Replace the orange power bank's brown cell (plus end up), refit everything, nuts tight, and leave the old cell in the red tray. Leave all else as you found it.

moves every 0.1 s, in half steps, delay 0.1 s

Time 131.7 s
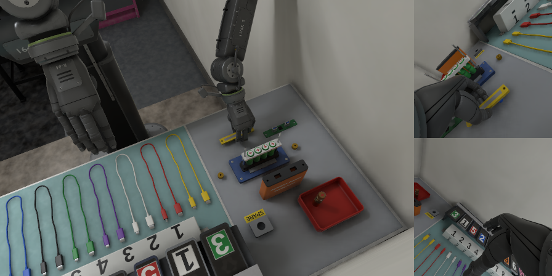C558 R450597323500600500539500408081t513490603i518589604m503590605r489590602l476588586e367532336 L511687370500600501460500592013t513473604i520447605m505447605r492466553l483467548e515597449

L498464501r499500498l500500498
L503444496r499500498l500500498
L505430488
L514418475r500499498l500499498
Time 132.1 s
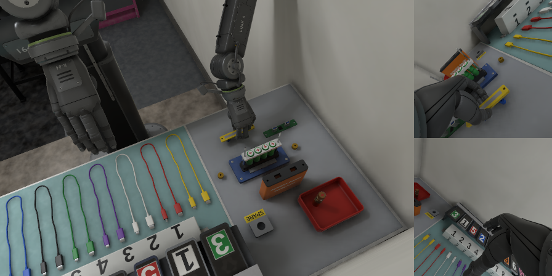C558 R450597323500600500539500408081t513490603i518589604m503590605r489590602l476588586e367532336 L511683370500600500460500592013t513473604i520447605m504448605r492466551l482467546e515594451

L526408458
L538406442
L547408429r500499498l500499499
L549416424
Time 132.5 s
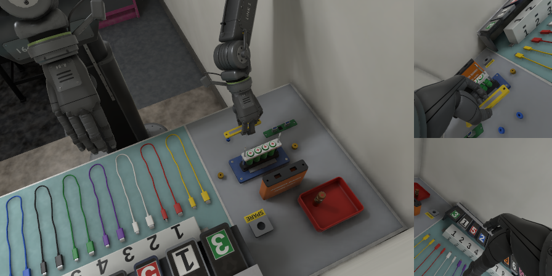C558 R450597323500600500539500408081t513490603i518589604m503590605r489590602l476588586e367532336 L515669364500600501460500592013t513473604i520447605m504448605r492466549l482466544e515591452

L548426426
L538452438e511516456
L528480454e509514460
L515496472
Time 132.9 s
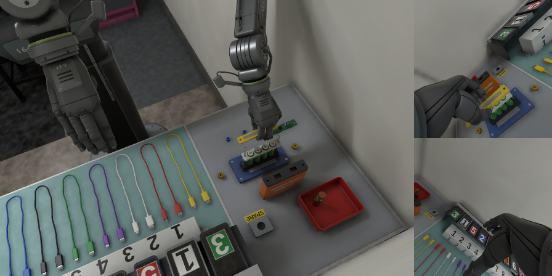C558 R450597323500600500539500408081t513490603i518589604m503590605r489590602l476588586e367532336 L523657352500600501460499592013t513473604i520447605m504448605r492465547l482465543e516593446

hold
L501500497
hold
hold
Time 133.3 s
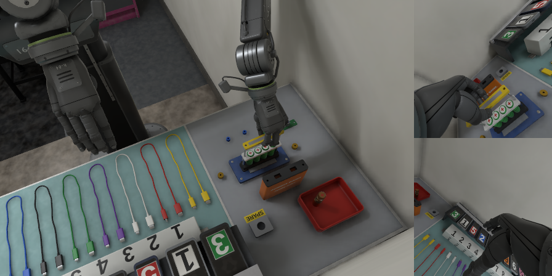C558 R450597323500600500539500408081t513490603i518589604m503590605r489590602l476588586e367532336 L525657348500600501460499592013t513473604i520447605m504448605r492465547l482465543e517594443

hold
L496506502499502498500
L496512502496502497500
L495516503
L497516504
